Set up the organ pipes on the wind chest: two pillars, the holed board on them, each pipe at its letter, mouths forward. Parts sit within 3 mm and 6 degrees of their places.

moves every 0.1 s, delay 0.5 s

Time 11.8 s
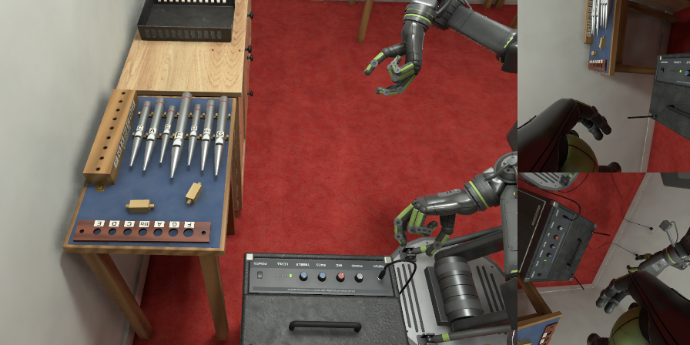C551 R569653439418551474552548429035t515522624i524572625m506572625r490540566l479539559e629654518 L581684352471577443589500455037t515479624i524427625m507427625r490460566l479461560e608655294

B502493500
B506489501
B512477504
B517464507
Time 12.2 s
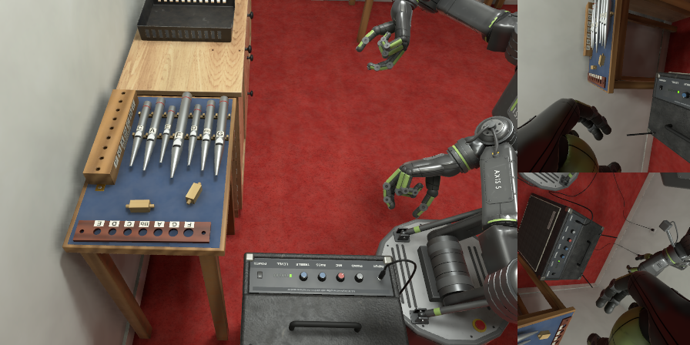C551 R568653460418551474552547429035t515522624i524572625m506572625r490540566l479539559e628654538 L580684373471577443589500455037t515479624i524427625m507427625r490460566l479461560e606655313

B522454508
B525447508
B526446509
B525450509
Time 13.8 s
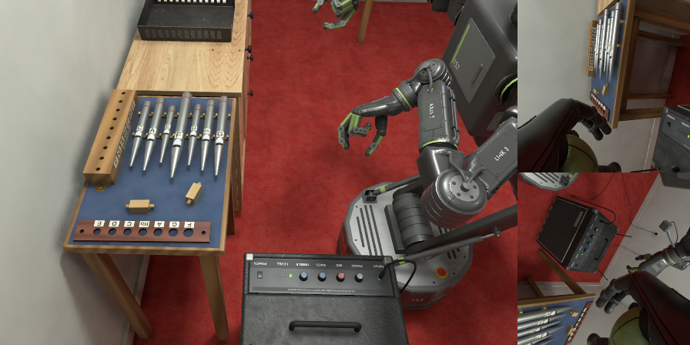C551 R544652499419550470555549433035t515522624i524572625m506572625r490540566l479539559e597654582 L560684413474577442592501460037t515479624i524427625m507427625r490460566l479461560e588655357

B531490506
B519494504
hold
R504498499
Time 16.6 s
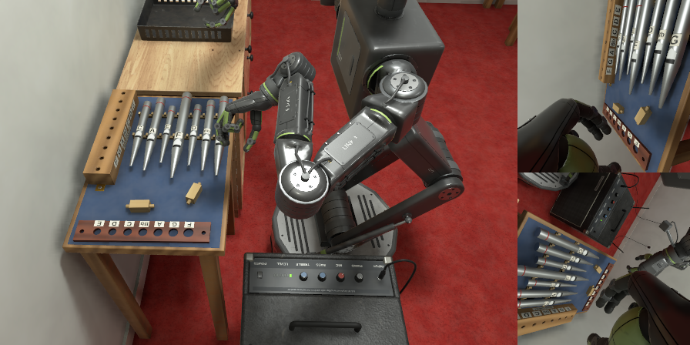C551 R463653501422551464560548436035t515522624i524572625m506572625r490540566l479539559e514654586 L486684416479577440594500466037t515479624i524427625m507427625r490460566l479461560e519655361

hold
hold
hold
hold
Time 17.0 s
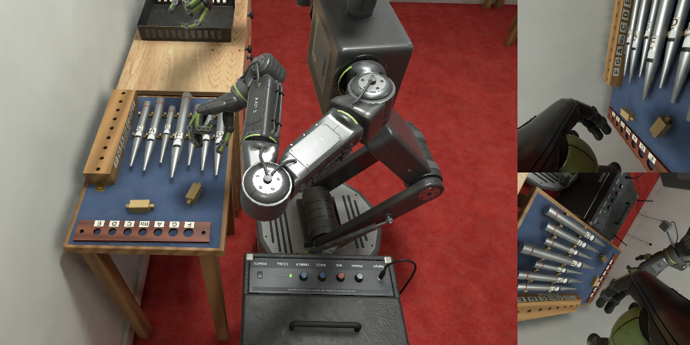C551 R448653499422551464561548437035t515522624i524572625m506572625r490540566l479539559e499654585 L472684415479577440594500467037t515479624i524427625m507427625r490460566l479461560e505655360

hold
hold
hold
L499511500e501497500
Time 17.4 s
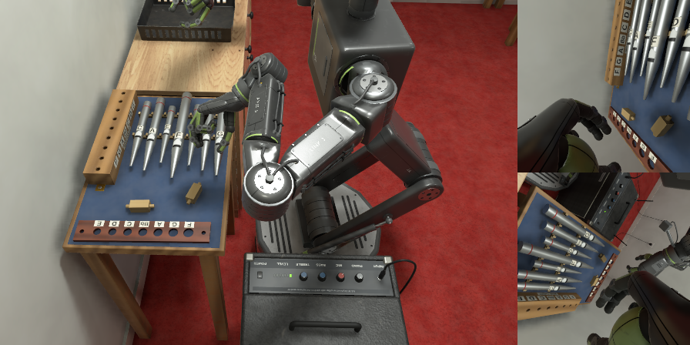C551 R450653499422551464560548436035t515522624i524572625m506572625r490540566l479539559e499654585 L473684415478577440594500467037t515479624i524427625m507427625r490460566l479461560e505655360

L494526501e502496497
L491536501e501502499
L491543501e500512502
L491546502
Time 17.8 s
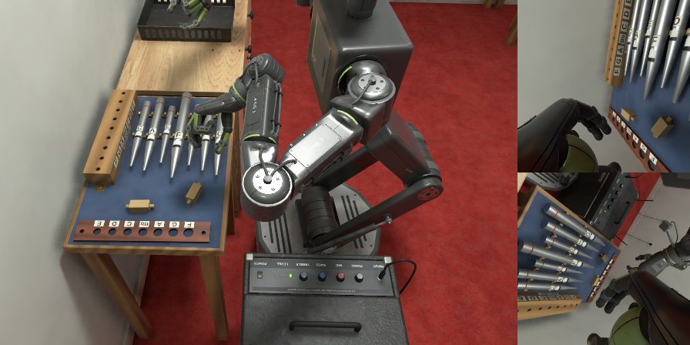C551 R449653499422551464561548437035t515522624i524572625m506572625r490540566l479539559e498654585 L472684415479577440594500467037t515479624i524427625m507427625r490460566l479461560e505655360

L491542502500501501500
L493533501
L496523501
L499511501
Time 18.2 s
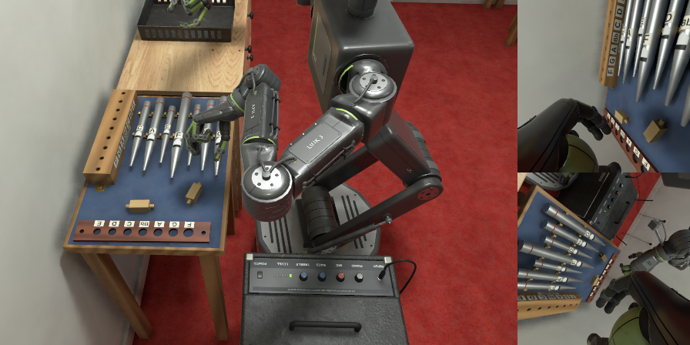C551 R449653499422551464561548436035t515522624i524572625m506572625r490540566l479539559e499653585 L469694415479577439594500467037t515479624i524427625m507427625r490460566l479461560e506655360

L500502500
hold
L501499499
L501497499
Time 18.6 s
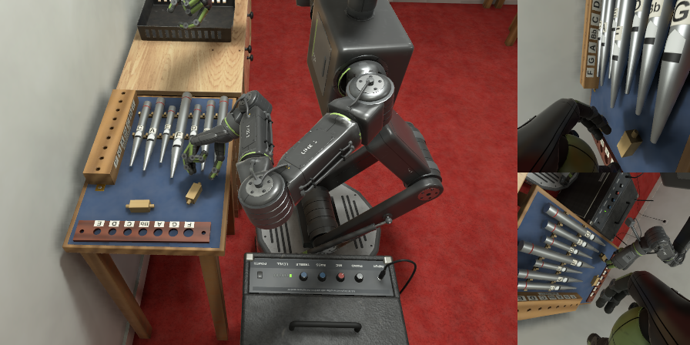C551 R449653499422551464561548437035t515522624i524572625m506572625r490540566l479539559e498654585 L465714416478576439594500466037t515479624i524427625m507427625r490460566l479461560e506665362

L500487499
L498477500
L496482500501501500500
L495494499e501492496
L496506498
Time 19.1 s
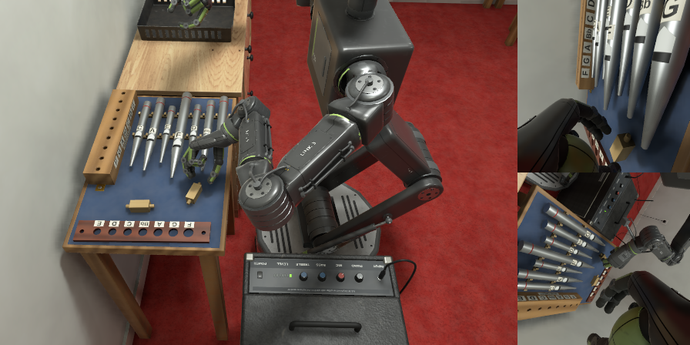C551 R449653499422551464561548437035t515522624i524572625m506572625r490540566l479539559e498654585 L464716416478577439594500466037t515479624i524427625m507427625r490460566l479461560e506666361

L498512499501500500500
L500510500
hold
hold
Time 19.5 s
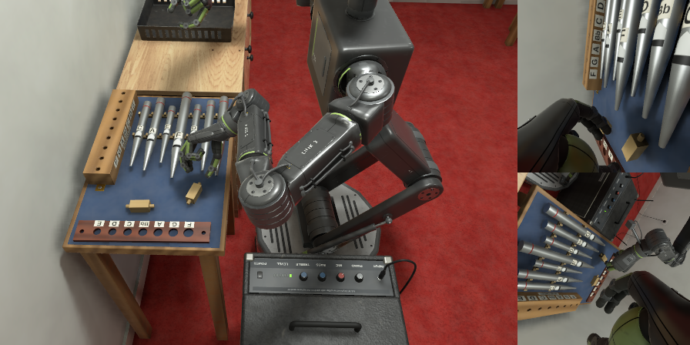C551 R449653499422551464561548437035t515522624i524572625m506572625r490540566l479539559e498654585 L463709416478577440594500465037t515479624i524427625m507427625r490460566l479461560e506663361

R501499500
L500500499
L499508496
R501499499 L499516493500501500500
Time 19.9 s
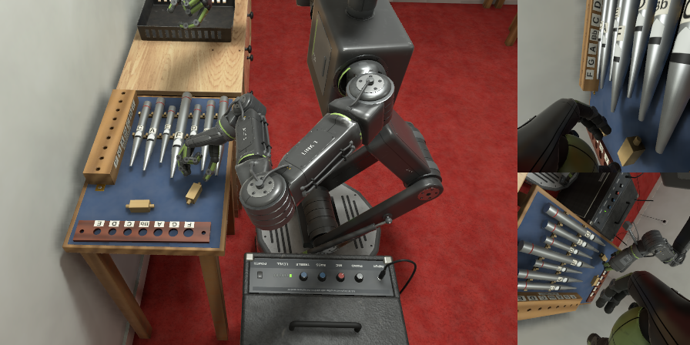C551 R449653499422551464561548437035t515522624i524572625m506572625r490540566l479539559e498654585 L462713416478578441594501465037t515479624i524427625m507427625r490460566l479461560e506663360

L498517492
L498515493
L499515494
L499513494500500501500
L499507496
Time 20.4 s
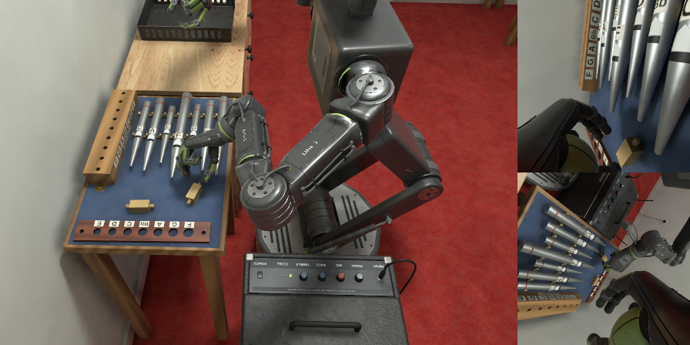C551 R449653499422551464561548437035t515522624i524572625m506572625r490540566l479539559e499654585 L461715415478578441594501465037t515479624i524427625m507427625r490460566l479461560e507664360

L500502499
hold
hold
Lt500494500i500505500m500506500
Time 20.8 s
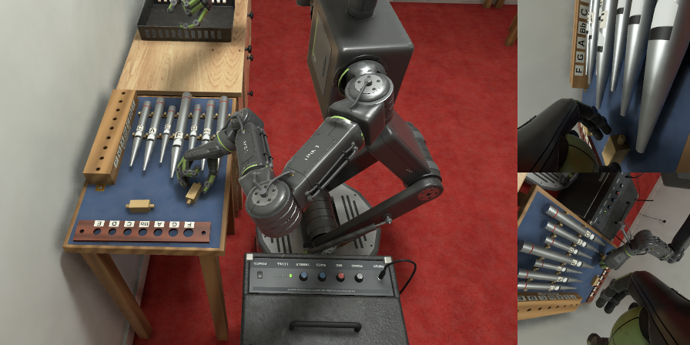C551 R449653499422551464561548437035t515522624i524572625m506572625r490540566l479539559e498654585 L460723412477578441593501464037t515479624i524427625m507427625r490460566l479461560e510668358

Li500510500m500510500
Li500507500m500505500
Lt500495500i500505500m500505500
Lt500496500i500503500
Lt500500499i500501500m500501500
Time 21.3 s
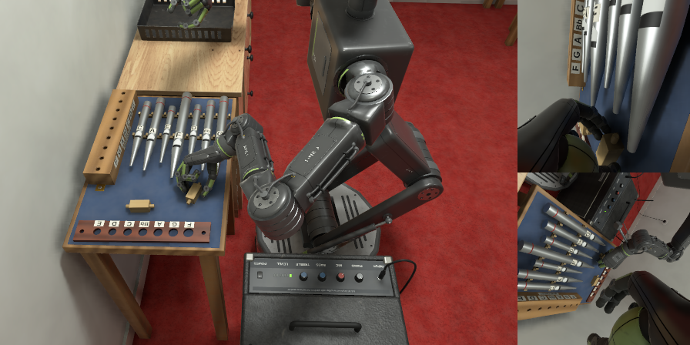C551 R449653499422551464561548437035t515522624i524572625m506572625r490540566l479539559e498654585 L460724411477577441593501465037t515479624i524427625m507427625r490460566l479461560e510668358

Lt501490497i499506498m499505497r500500499l500500499
Lt502480494i499510497m499509496r500500497l500500497
L501497499t502480494m499509496l501500497
L501485499502500499500t501480494i499510497m500509497r500500497e501491497
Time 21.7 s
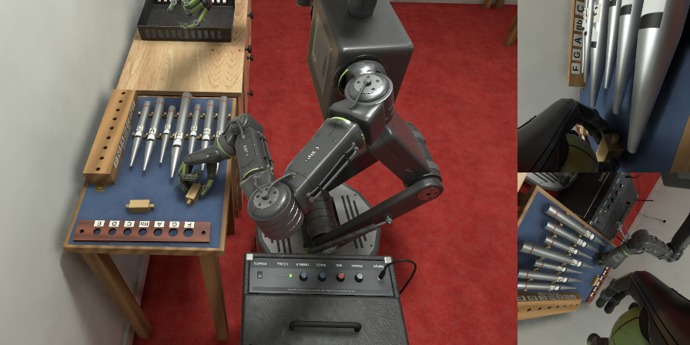C551 R449653499422551464561548437035t515522624i524572625m506572625r490540566l479539559e498654585 L460724411477577441593501464024t515473624i524435625m507435625r490460566l479461560e510668358

L501473501504499499500t501482494r500500497l501499498e500483495
L496466506508498499500t501483494i499509497m500508497r500500497l500500498
L490466512511498498500t501484495i499508497r500500497l500500498
L483473520514497497500t501485496i499507498m500507497r500500497l500500498
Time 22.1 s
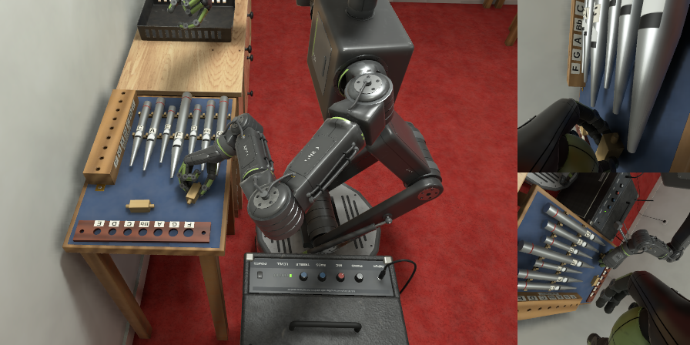C551 R449653499422551464561548437035t515522624i524572625m506572625r490540566l479539559e498654585 L460724411477577441593501464019t516471624i523436625m506437625r490460565l478461559e510668358

L478481527516497497500t501486496l500499498
L476484530517497497500r500499498l500499498
L476484530518497497500l500499498
L476484529518497497500t501487496i499506498m499506498r500499498e487497513
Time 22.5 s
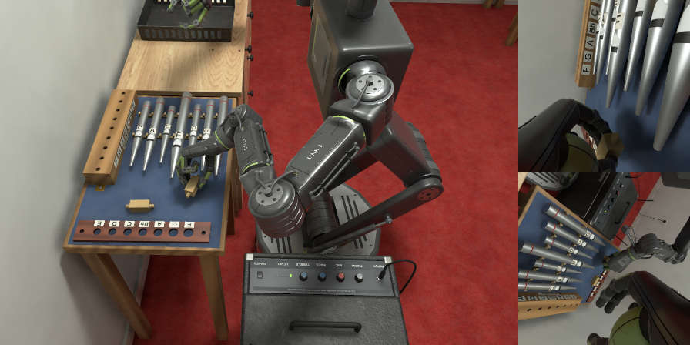C551 R449653499422551464561548437035t515522624i524572625m506572625r490540566l479539559e498654585 L459715413479582446594502466019t515470624i524437625m506437625r490460561l479460555e511663356

L476485529518497497500r499499499
L476485529517498498500t501485496i499507498m499507497r499499499l500499499
L476486529517498498500t501486496r499499499
L476486529517497497500t501485496r500498499
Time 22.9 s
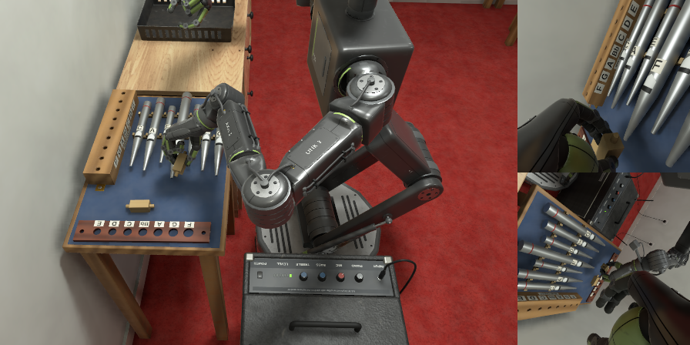C551 R449653499422551464561548437035t515522624i524572625m506572625r490540566l479539559e498654585 L449705426486594469596505471019t515471624i524437625m507437625r491460558l479459553e504660362

L477488529518497497500
L477491530518497498500t501486496m500506498
L476494531517497498500t501484495i499508497m500507497e489506520
L476496532517497498500t501485496i499507498
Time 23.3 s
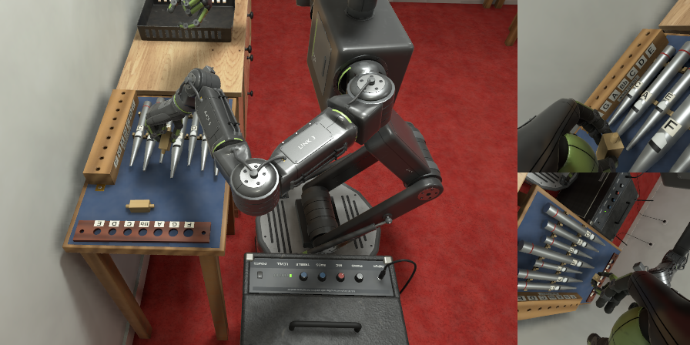C551 R449653499422551464561548437035t515522624i524572625m506572625r490540566l479539559e498654585 L438699440492599494597507477019t515471624i524436625m506437625r490459557l478458551e498661369

L476498532518497497500t501483495i498508498m500508497
L477500532518497497500t502481493i498509497m499509496
L477501533517497498500t502480493i498510497
L477502533517497498500
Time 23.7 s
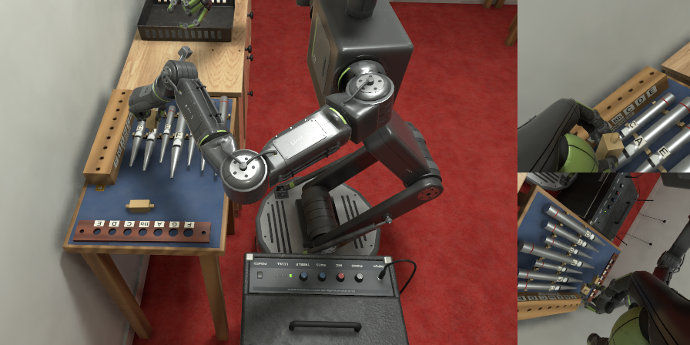C551 R449653499422551464561548436035t515522624i524572625m506572625r490540566l479539559e498654585 L429695453496598517598507483019t515471624i524436625m506437625r490457556l478458551e495663375

L477502533518497498500
L476503533518497498500
L477503533517497498500
L479505529515497498500
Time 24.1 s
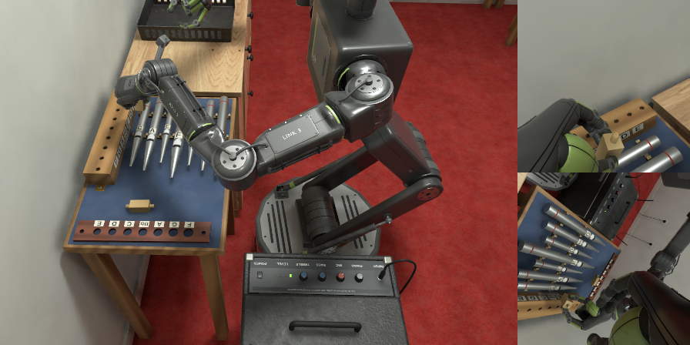C551 R449653499422551464561548436035t515522624i524572625m506572625r490540566l479539559e499654585 L418694468500591542599505489019t515470624i523436625m507437625r490457556l478458551e490667386

L481508523512497498500
L485513513507498499500e497497526
L490514504t501481494e498494516
L495508498
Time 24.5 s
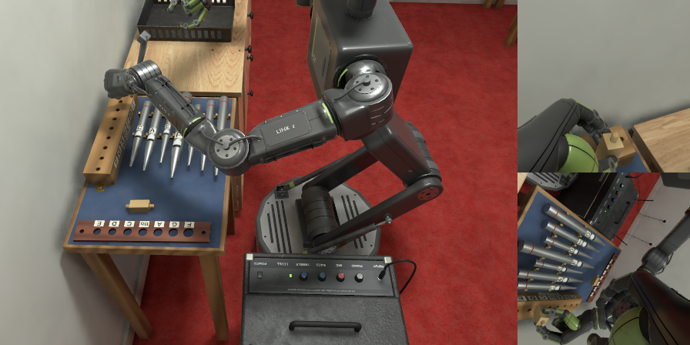C551 R449653499422551464561548436035t515522624i524572625m506572625r490540566l479539559e498654585 L407695485501576565600503494019t515470624i523436625m506437625r490457556l478458551e487673400

Lt500488497i500507498m500506498
hold
Lm500505498
Li499506498
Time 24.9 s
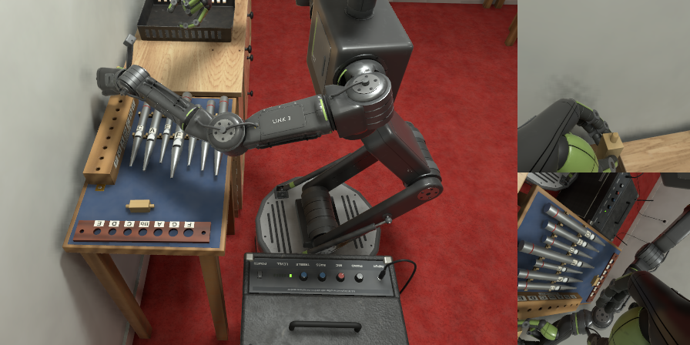C551 R449653499422551464561548436035t515522624i524572625m506572625r490540566l479539559e498654585 L399699496502563577600500498019t515470624i523436625m506437625r490457556l478458551e486674415

hold
L501498499
hold
hold
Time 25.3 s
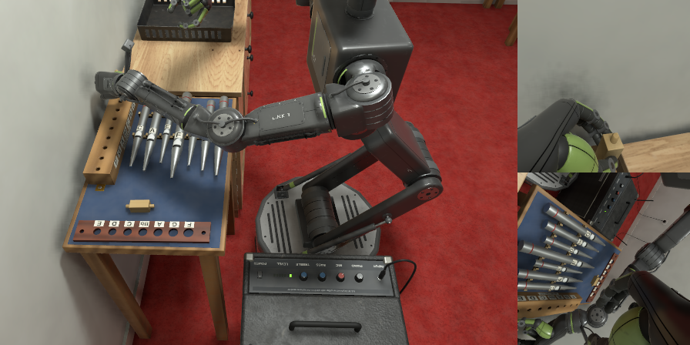C551 R449653499422551464561548437035t515522624i524572625m506572625r490540566l479539559e498654585 L397702495501563578600500498019t515471624i523437625m506437625r490457556l478458551e486673416

L502498499
hold
hold
L501502500
L500506500501499499500
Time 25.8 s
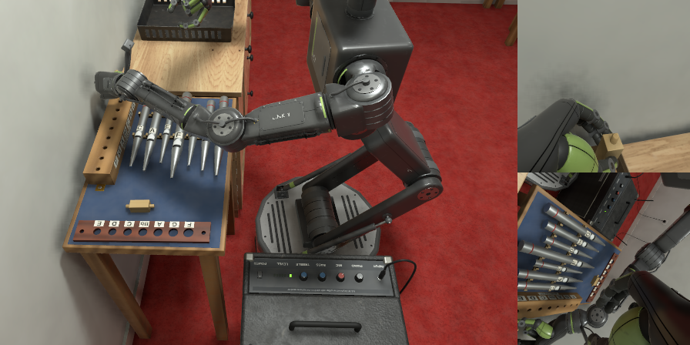C551 R449653499422551464561548436035t515522624i524572625m506572625r490540566l479539559e498654585 L397701496501563577600500498019t515471624i523437625m506436625r490457556l478458551e486673417

L500508501e499499506
L501507501e498498505
L501506500e500499504
L501506499501500500500e500500504
L501506499e500500504
L502505499e500500503
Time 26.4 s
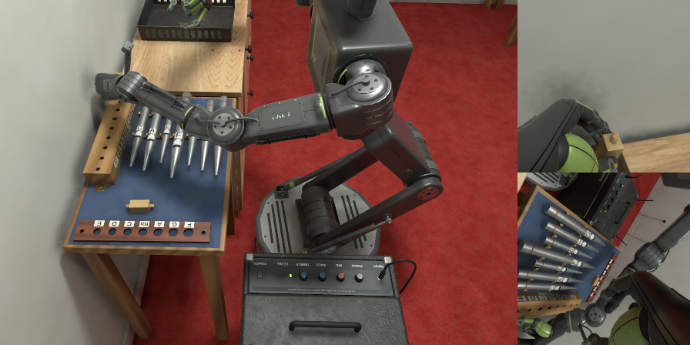C551 R449653499422551464561548436035t515522624i524572625m506572625r490540566l479539559e498654585 L396704496501563578600500499019t514471624i523437625m506436625r490457556l478458551e486674417

L502502499
hold
hold
hold
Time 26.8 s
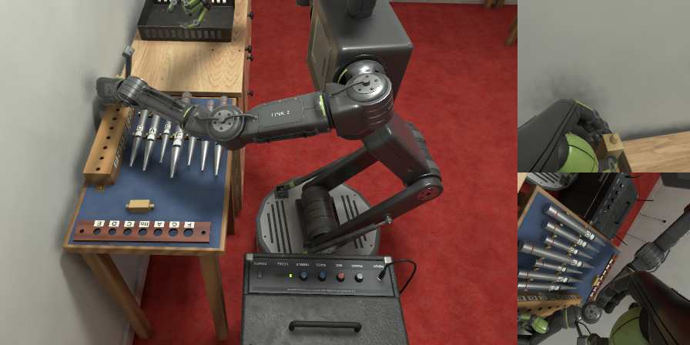C551 R449653499422551464561548436035t515522624i524572625m506572625r490540566l479539559e498654585 L396707496501562578600499499019t514471624i523437625m506436625r490457556l478458551e486673419

hold
Lt501490498i500505499m500504499
Lt500497499i500502499m500501499
Lt500501500i500499500m500499500
Lt500503500i500497500m500497500
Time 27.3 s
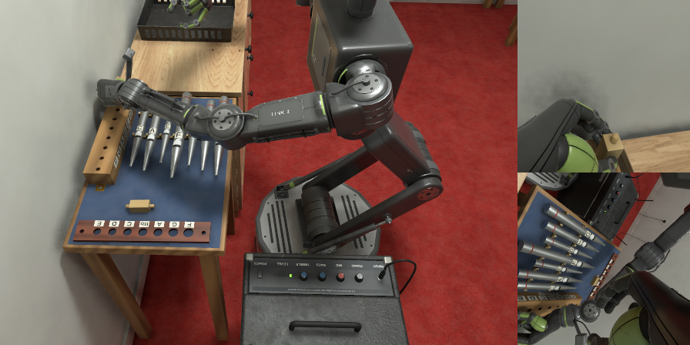C551 R449653499422551464561548436035t515522624i524572625m506572625r490540566l479539559e498654585 L396708496501562578600499499019t515471624i523437625m506436625r490457556l478458551e486673419

Lt500505500i500495500m500495500
L502499499t500507500i500493500m500493500r500502504l501502502
Lt500505500r500501504l500501503
Lr500502507l501502506
L501497498l500501503
L502488493r500500504l501502503e497491490
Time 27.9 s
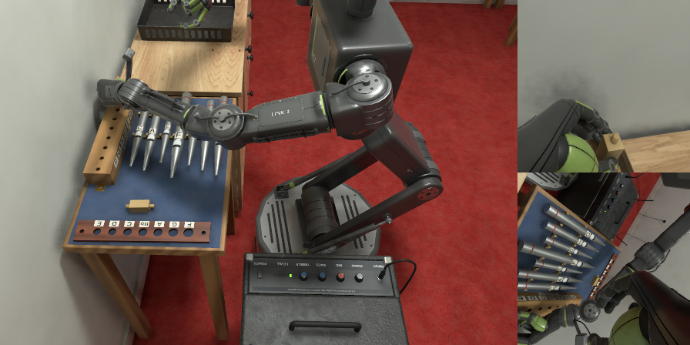C551 R449653499422551464561548436035t515522624i524572625m506572625r490540566l479539559e498654585 L396708496501562578600499499023t515473624i524435625m506435625r490457556l478458551e486673419

L503478487r500500502l500501503
L505472483499501501500r500500502
L509472481497502502500
L515471477494506506500r500500501
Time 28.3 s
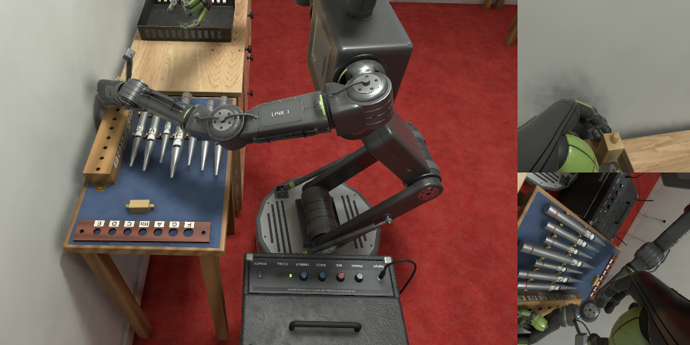C551 R449653499422551464561548436035t515522624i524572625m506572625r490540566l479539559e498654585 L396709496501562578600499499036t514479624i524428625m506428625r490459560l478460554e486674419

L521471474491509509500
L525471472490511510500
L526471472489511511500
L525471473489511511500
